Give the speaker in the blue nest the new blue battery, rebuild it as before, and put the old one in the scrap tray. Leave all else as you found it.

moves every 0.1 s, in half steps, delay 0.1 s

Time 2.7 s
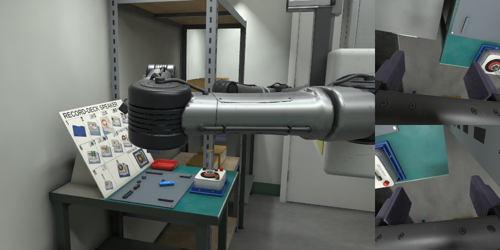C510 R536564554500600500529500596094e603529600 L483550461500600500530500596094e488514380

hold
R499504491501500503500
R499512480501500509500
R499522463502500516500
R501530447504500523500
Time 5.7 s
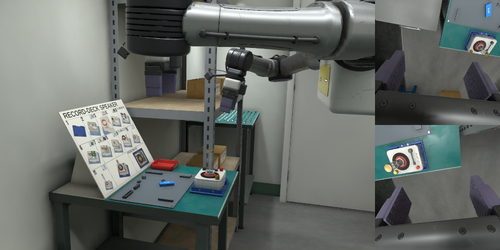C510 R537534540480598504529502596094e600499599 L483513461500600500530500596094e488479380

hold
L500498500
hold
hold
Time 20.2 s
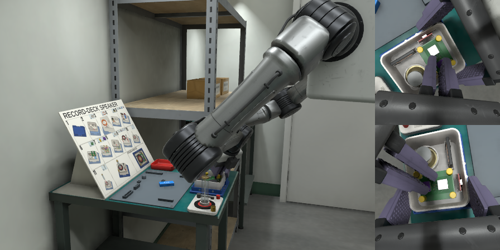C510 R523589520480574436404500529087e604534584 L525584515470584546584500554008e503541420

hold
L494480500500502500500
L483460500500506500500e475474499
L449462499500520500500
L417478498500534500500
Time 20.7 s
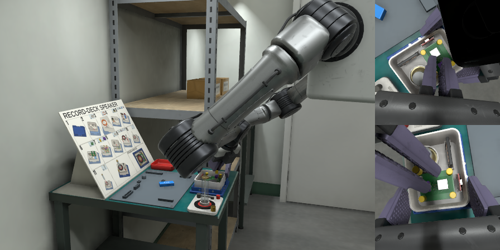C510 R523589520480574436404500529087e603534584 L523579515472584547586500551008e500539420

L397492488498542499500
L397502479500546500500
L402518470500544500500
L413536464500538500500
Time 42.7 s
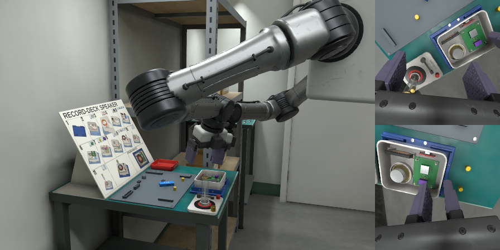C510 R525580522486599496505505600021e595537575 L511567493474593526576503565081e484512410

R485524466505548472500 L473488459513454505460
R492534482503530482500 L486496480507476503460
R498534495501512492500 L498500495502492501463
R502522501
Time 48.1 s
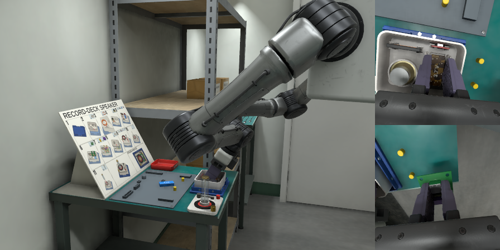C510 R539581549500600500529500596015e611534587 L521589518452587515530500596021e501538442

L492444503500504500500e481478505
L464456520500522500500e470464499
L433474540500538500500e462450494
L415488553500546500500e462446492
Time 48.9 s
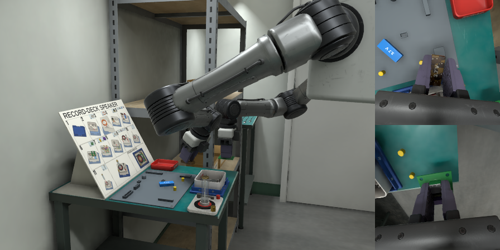C510 R539581549500600500529500596015e611534587 L496578536464587534569500572021e489520444

L441506584502512501500e508486561
L449506587500506500500
L453506589
L456512586
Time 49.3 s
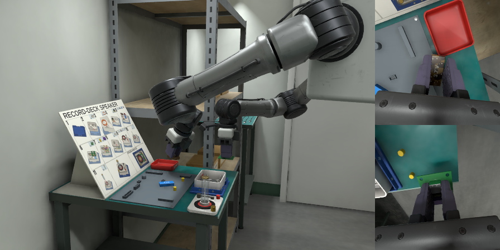C510 R539581549500600500529500596015e611535587 L484580555466587536574500568021e492518459

L461516577
L473526554
L487532529
L496526509
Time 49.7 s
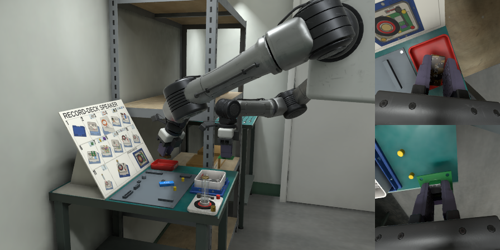C510 R539581549500600500529500596015e611535587 L478584567466587537574500568021e499518471

hold
hold
hold
hold
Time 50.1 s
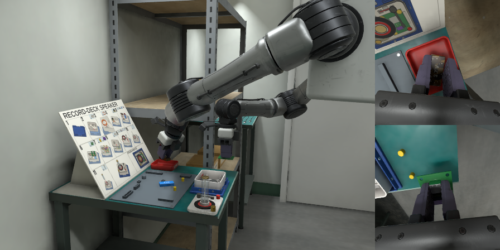C510 R539581549500600500529500596015e611535587 L477586567466587537573500568021e501520473

hold
L503502499
hold
hold
hold
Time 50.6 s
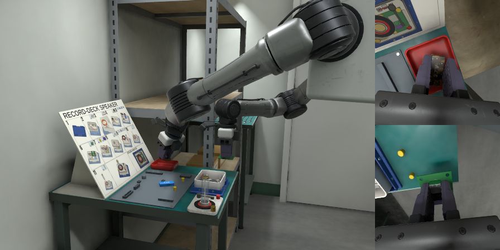C510 R539581549500600500529500596015e611535587 L478586567466587537573500568021e501520473

L499518502
L497536501e516510513
L500536500e515510512
L500524500
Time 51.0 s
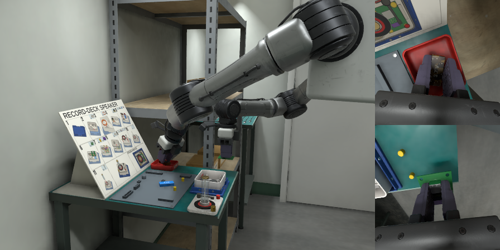C510 R539581549500600500529500596015e611534587 L478591567466587536573500568021e503521474

L500514500
hold
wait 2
L500502500500500500510
L500502500500500500509
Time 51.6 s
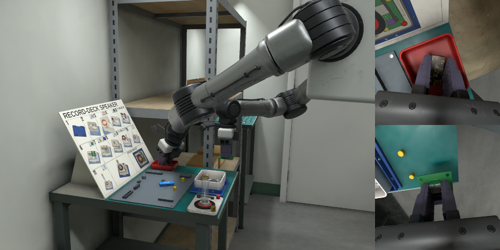C510 R539581549500600500529500596015e611535587 L478593567466587537573500568021e504522476

hold
hold
hold
hold
L500488500
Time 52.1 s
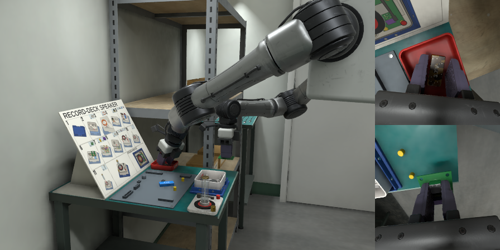C510 R539581549500600500529500596015e611535587 L478594567466587536573500568030e505522476

L500468500
L502452490499494497500
L508444469497482492500
L518456443492468486500
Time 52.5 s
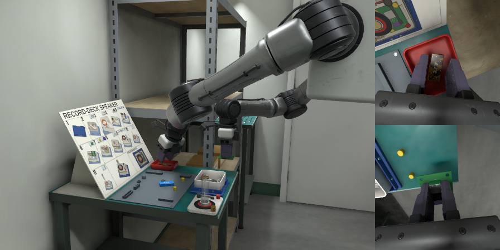C510 R539581549500600500529500596015e611535587 L478586566466587535571500571030e499519471

L527476418488456480500e468494451
L533492405486446475500e474502447
L530496400487442473500e478508442
L523500397487442472500
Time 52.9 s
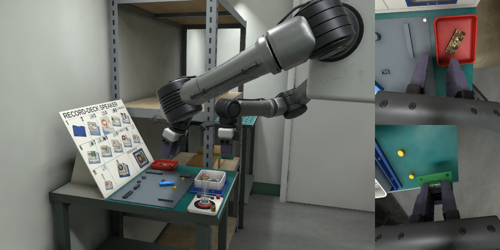C510 R539581549500600500529500596015e611534587 L483581550470593519547498588030e494519462

L513502396490442470500
L501506397495442470500
L492510400496442471500
L487520418497452475500
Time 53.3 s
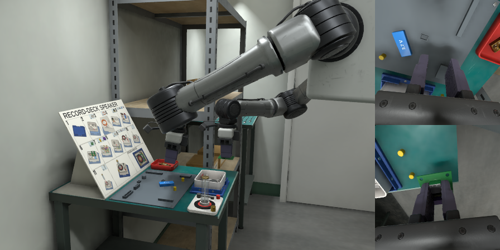C510 R539581549500600500529500596015e611534587 L486581528486599503505498600030e490522446

L488534442498466482500e500512451
L495544468500480489500
L498544489
L499532497
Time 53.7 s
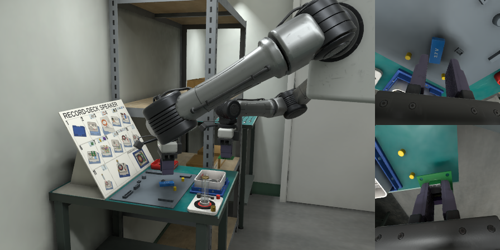C510 R539581549500600500529500596015e611534587 L484587515500600500478500597030e490526435

L500514500
hold
hold
hold
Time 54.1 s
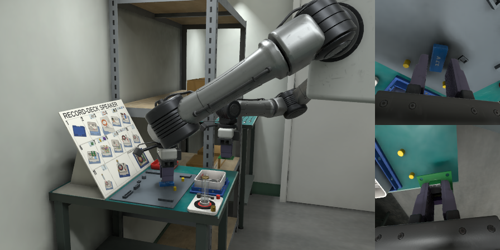C510 R539581549500600500529500596015e611534587 L484591514500600500477500597030e491527435

hold
hold
hold
L499498502
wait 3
L501510498
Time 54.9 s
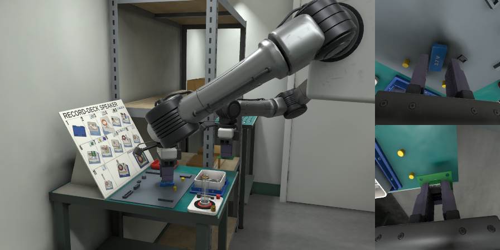C510 R539581549500600500529500596015e611534587 L484591515500600500477500597030e491527435

L499520497
L499522497
L500518500
L502510501
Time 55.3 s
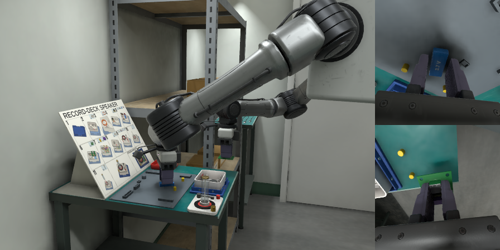C510 R539581549500600500529500596015e611534587 L483594514500600500477500597030e492528436

L500504500
hold
L498500499500500500487
L500500500
hold
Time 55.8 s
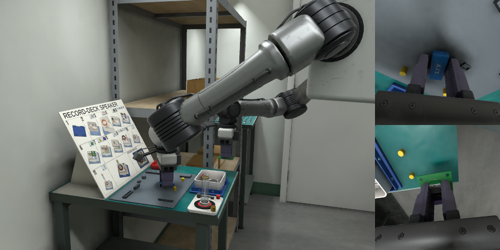C510 R539581549500600500529500596015e611534587 L483596514500600500477500597030e492529436

hold
hold
hold
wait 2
L500482500
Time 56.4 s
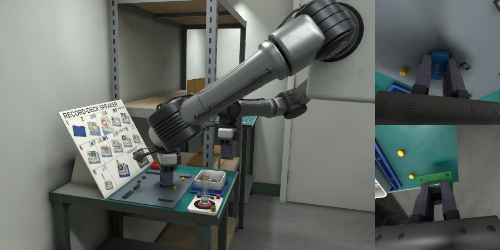C510 R539581549500600500529500596015e611534587 L483596514500600500477500597021e493529436

L502462501
L510440502500504500500
L527432502500510500500e482474491
L556452505500522500500e488482498
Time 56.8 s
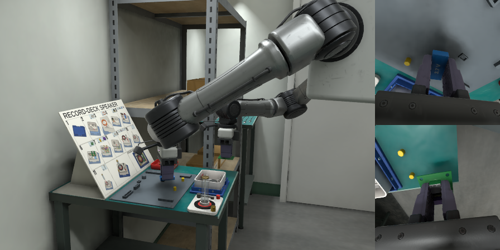C510 R539581549500600500529500596015e611534587 L484588515500600500479500598021e491527435

L585480507501532498500
L601494509501538498500
L602496508498538499500
L600496509498538499500
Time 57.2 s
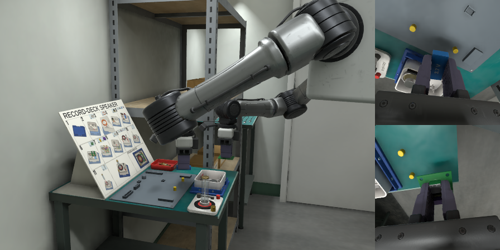C510 R539581549500600500529500596015e611535587 L501581516500600501500499600021e490526435

L593500508500536500500
L573514505500528500500
L546530503500518500500
L521538502e510512508
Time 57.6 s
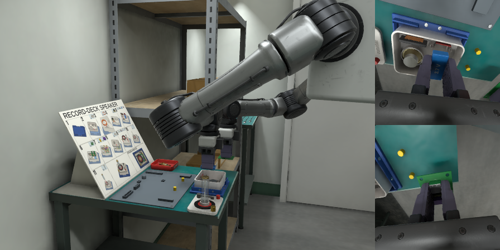C510 R539581549500600500529500596015e611535587 L521582517499600500526500597021e493529441

L506534502501502498500
L498520499
hold
L500502500
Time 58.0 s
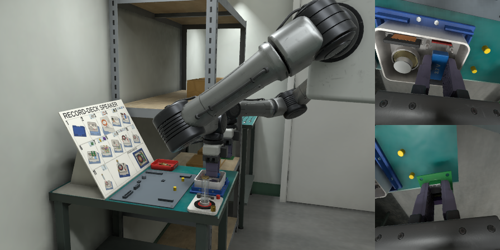C510 R539581549500600500529500596015e611535587 L523589518500600500530500595021e495531441

hold
L500500500
hold
L498506499
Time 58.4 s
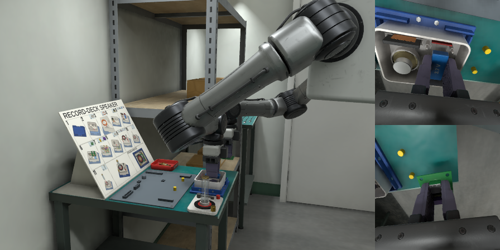C510 R539581549500600500529500596015e611535587 L523589517500600500530500596021e495532441

L498516499
L500522500
L500522500
L500514500
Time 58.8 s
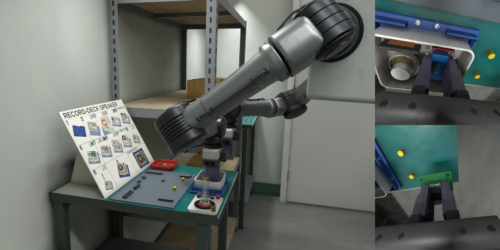C510 R539581549500600500529500596015e611535587 L523593517500600500530500596021e496533441

L500506500
hold
hold
L500500500500500500510
L500500500500500500505
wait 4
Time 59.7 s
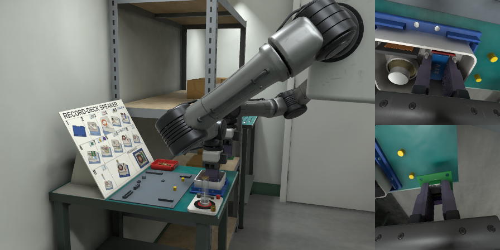C510 R539581549500600500529500596015e611535587 L523594517500600500529500596021e497533441

hold
hold
L500498500
L500482500
L498462499
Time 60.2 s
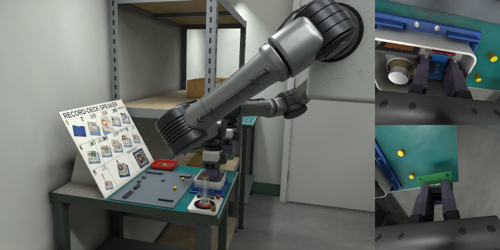C510 R539581549500600500529500596015e611535587 L523593517500600500530500596026e497533441

L490444498503508503500
R497500497 L479436494508520507490
R489500479 L456458485518544514500e466456461
R480500458 L435486479526564521500
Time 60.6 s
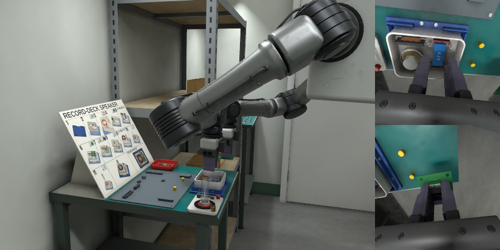C510 R538581547501600500529500596015e610535586 L518581516495600508546495589021e491526437

R467500431 L426498475529572524500
R460502416 L430500477530574522500
R458502411 L431498478530576522500
R457502412 L431500478529574524500e485454423
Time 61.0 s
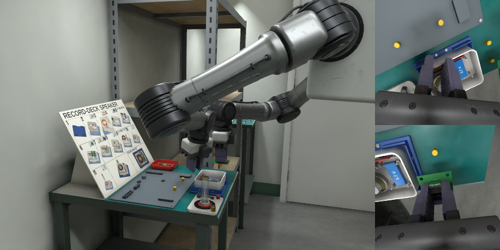C510 R530581530501600500529500596015e598538575 L503581511490593535587491548016e485518419

R463510425 L436510477527570524500e489458435
R472518444 L445522483526560521500e495472453
R486528469 L468536490517538511500
R496530488 L490542498507516505500
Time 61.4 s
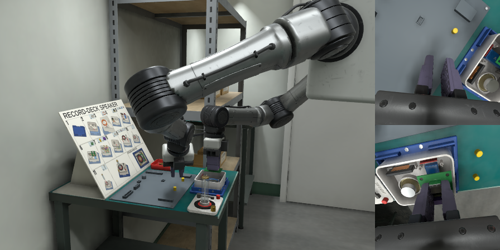C510 R523585518501600500529500596015e590541565 L491585507497584554600499507016e484511409

R501520498 L501530503
hold
L498500499500500500500
hold
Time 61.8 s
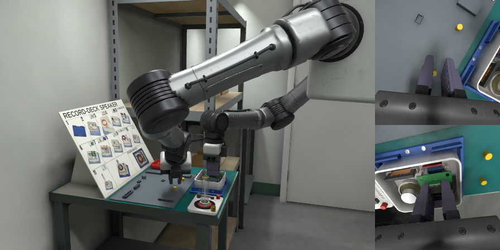C510 R524588517500600500529500596015e590542565 L491589507497584554600500505016e485513410

hold
R501508503 L502508501
R499516502 L502514501
R499518502 L502516501
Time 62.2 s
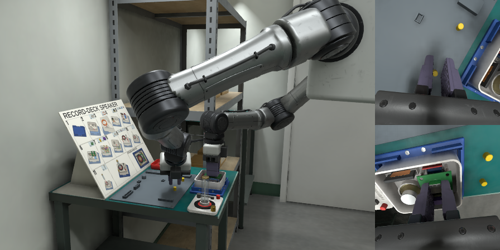C510 R523589518500600500529500596015e590542564 L491591507497584554600500505016e485514410

R500514500 L500514500
R500508500
L500502500
L500500500500500500484
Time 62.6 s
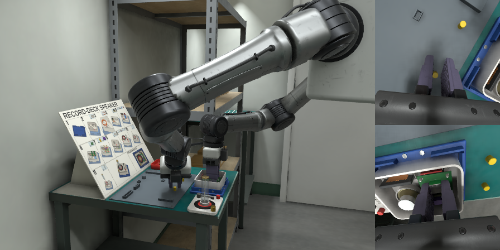C510 R523591518500600500529500596015e591543564 L491593507497584554600500505016e485515410

hold
hold
hold
hold
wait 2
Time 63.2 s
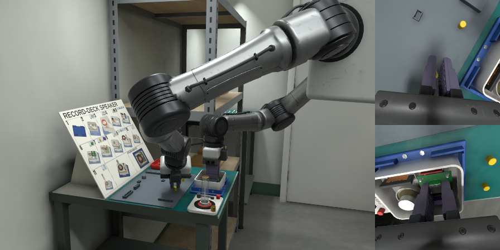C510 R523591518500600500529500596015e591543564 L491593507497584554600500505008e485515410

hold
R500502500500500500510
R500502500500500500506
hold
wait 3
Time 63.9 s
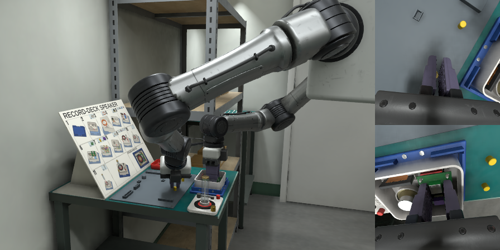C510 R523591518501600500529500596021e591543564 L491593507497584554600500505008e485515410

R501490498
R501474498e494488510
R502460505500492506500 L500488500
R506452517499476514500 L499468502
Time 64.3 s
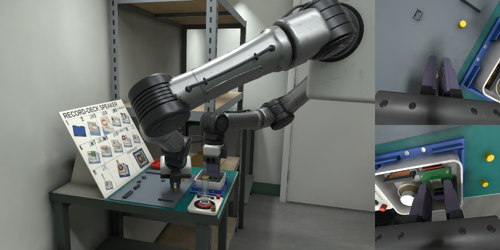C510 R524588517500600500528500596021e590542565 L491592507497584554600500505008e485515410

R513462528497458525495 L511450504500494500500
R518482537496444533500 L535440509500486500500
R522496543494436536500 L563454514500476500500
R524500544494434538500 L583478517500466500500
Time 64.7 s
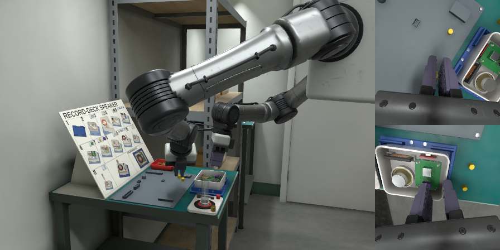C510 R526581524480598494493505600017e597538576 L496581508493584554599501512008e485513408

R523508539494438536500 L591492520501460498500e527562536
R521526534496444533500 L594498524504456500500e533572547
R517540524497458525500 L591500520502460501500
R506544511498480512500 L580506516500466500500
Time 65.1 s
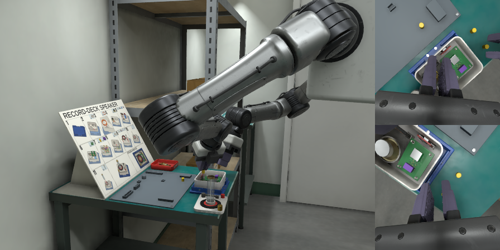C510 R532586533461589476448500585016e616534590 L518579513476584549590500544008e492529418

R497534501 L554516510500476500500
R498518499 L525530503499488502500
L506530500
R500500500 L502516501
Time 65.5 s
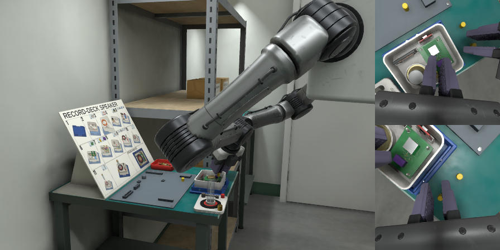C510 R532591533461588474446500584016e617535589 L525584514470584546584500554008e498537423

L500504500
hold
hold
R500506500 L498508499
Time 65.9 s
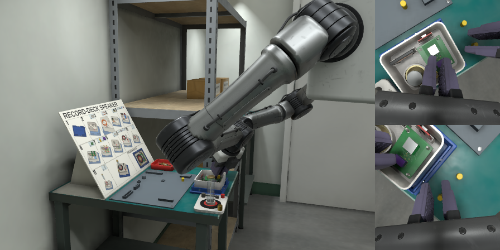C510 R532591533461588475446500584016e617535589 L526585515470584546584500554008e499538423

R498512499 L497514501
R498516499 L500510500
R500514500
R500508500
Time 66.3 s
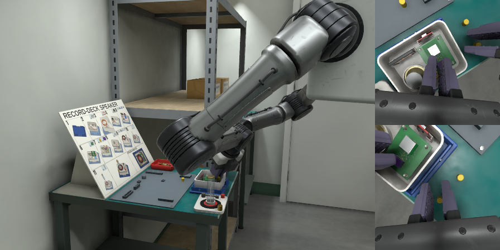C510 R531593533461588475446500584016e617536588 L525587515470584546584500554008e499538423

hold
hold
R500500500500500500484
hold
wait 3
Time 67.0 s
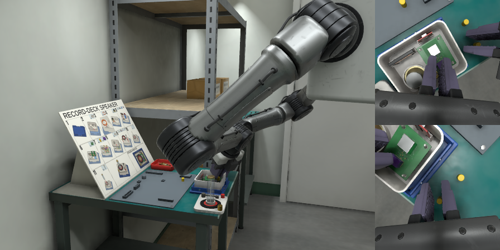C510 R531594533461588475446500584011e617537588 L525586515470584546584500554008e499538423

hold
hold
hold
L500506500
L500512500
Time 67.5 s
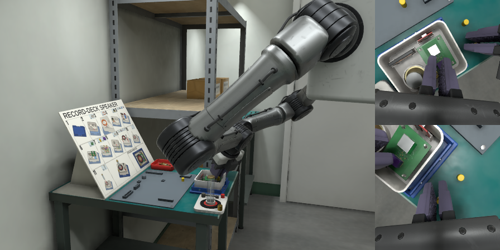C510 R531594533461588475446500584008e617537588 L525587515470584546584500554008e499538423

L500514500
L500516500
L500518500
hold
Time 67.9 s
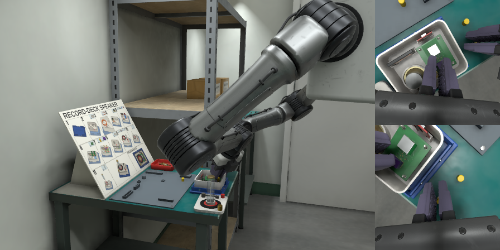C510 R531594533461588475446500584008e617537588 L525587515470584546584500554008e500539423

hold
L498512499e497496501
L498506499
L500500500
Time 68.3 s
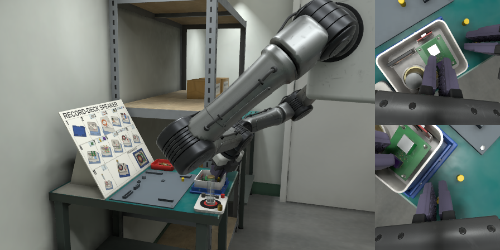C510 R531594533461588475446500584008e617537588 L525587515470584546584500554008e499538423

L500496500
L500494500
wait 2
L500494500501500498510
L500494500501500498504
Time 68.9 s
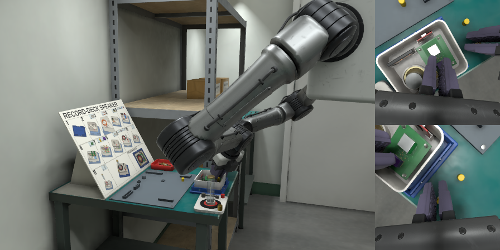C510 R531594533461588475446500584008e617536588 L525587515470584546584500554008e499538423

hold
hold
L499498497
L501482498
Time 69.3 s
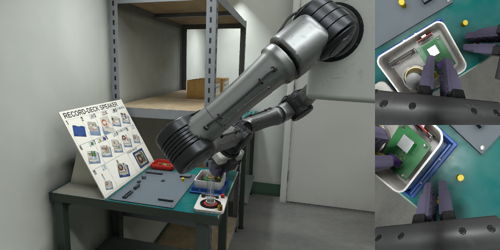C510 R531594533461588475446500584008e617536588 L525586515471584546584500554012e499538423

R500496500 L495466502500504500500
R500476500 L465468519504528501500
R497454497 L433478534510554502504
R489438479e479480509 L412490543514570503500e442412484
